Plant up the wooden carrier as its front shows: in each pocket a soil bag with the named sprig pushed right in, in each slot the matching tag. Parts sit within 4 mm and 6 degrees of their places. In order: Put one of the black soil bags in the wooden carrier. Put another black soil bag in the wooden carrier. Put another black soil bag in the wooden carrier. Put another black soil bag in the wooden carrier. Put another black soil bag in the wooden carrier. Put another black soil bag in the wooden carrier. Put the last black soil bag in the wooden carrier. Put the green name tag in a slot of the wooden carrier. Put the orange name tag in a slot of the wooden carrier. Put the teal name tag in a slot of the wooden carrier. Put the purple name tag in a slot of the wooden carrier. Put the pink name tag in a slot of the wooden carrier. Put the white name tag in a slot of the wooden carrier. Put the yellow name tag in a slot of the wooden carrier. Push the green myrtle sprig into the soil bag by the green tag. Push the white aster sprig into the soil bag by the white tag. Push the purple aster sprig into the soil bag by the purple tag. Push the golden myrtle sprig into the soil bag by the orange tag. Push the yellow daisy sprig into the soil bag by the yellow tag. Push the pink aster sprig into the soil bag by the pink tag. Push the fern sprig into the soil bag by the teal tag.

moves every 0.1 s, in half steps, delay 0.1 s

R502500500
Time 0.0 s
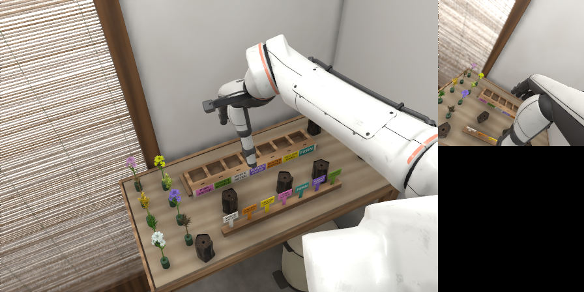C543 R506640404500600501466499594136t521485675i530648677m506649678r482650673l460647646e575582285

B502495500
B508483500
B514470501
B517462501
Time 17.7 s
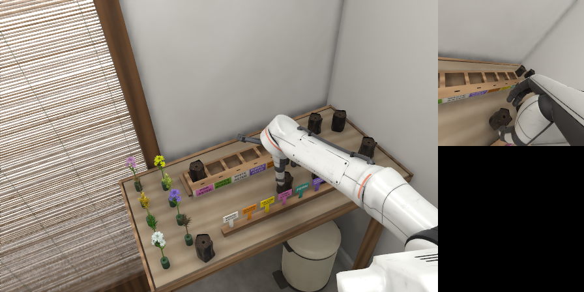C543 R541703433500600500543500590065t521523677i534609678m509609678r486557594l470555584e580618311

hold
R502514498
R504530496500502498500
R504538496
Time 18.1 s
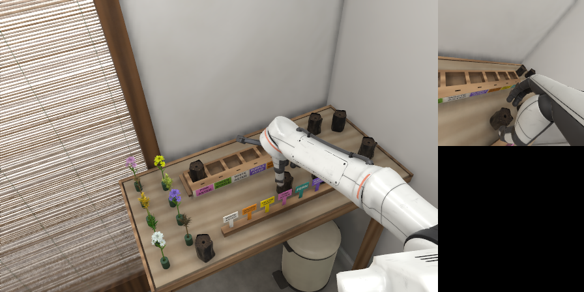C543 R541705433500600500543500590065t521523677i534609678m509609678r486557594l470555584e580618311

R502536496t500503500i500497500m500497500
R502530498t500504500i500498500m500498500r500500499
R500522500t500507499i499497500m500496499r500500497l500501497
R500512500t500501500i500499500m500499500r500499500l500500501
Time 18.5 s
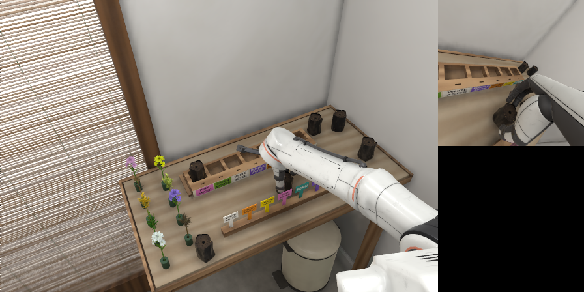C543 R542712432501600500544500590060t521526677i534607678m509607678r486557593l470555584e579618313

Rr500500501l500500501
R502498498
Rt500502500i500497500m500497500
Rt500505500i500495500m500494500
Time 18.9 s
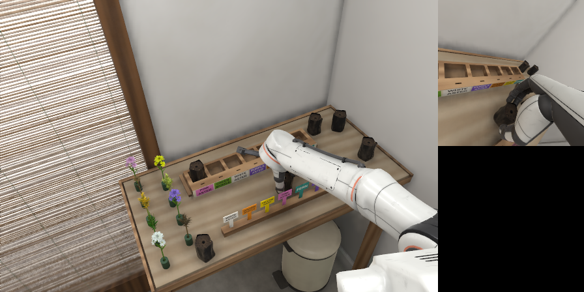C543 R542714432501600500544500590058t521527677i534606678m509606678r486557593l470556584e579618314

Ri500495500
Rt500504500i500495500m500494500
Rt500504500i500495500m500494500
Rt500504500i500495500m500494500
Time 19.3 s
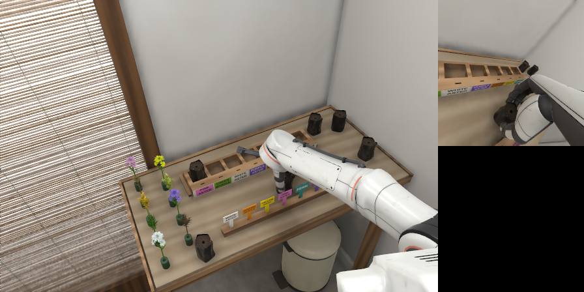C543 R542713432501600500544500590046t521532677i534599678m509598678r486557594l470556584e579618314

Rt500500499i500499500m500499500
Rt500504499i499499499m500499499r500500499
Rt500509498i499497499m500497498r500500496l501500497
Rt501511498i499496499m500496498l501501496
Rr500500496
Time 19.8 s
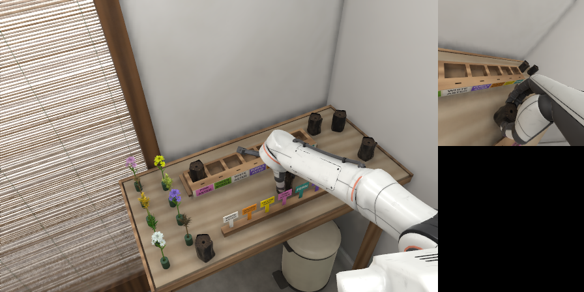C543 R542714432501600500544500590043t521533676i533598678m509596678r486557591l470556583e579618314

Ri500495499m499495499r500500496l501501496
Rr500500496
Rr500501496l500501497
Rr500501496l500501497
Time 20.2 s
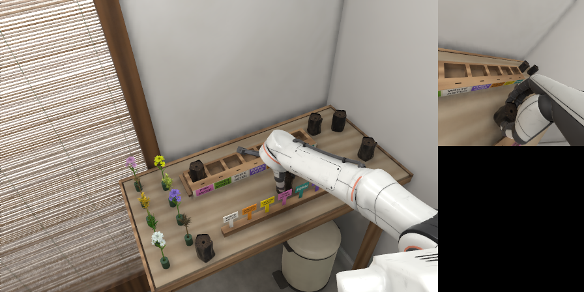C543 R542714432501600500544500590042t521534676i534598678m508596678r486557586l470557578e579618314

R500494500
R500474500r499501496l500501497
R496450500500498500500
R478432499500490500500r499502498l500501498
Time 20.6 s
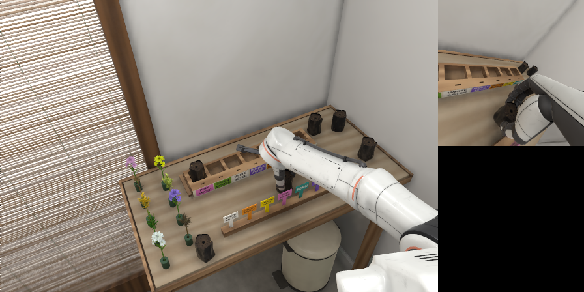C543 R541710432501600500544500590042t521534676i534598678m508596678r486558581l469559574e579618313

R456430499500482500500
R432450500500474500500i499495499r500502499l500500499
R415478500500466500500
R413496504500464502500
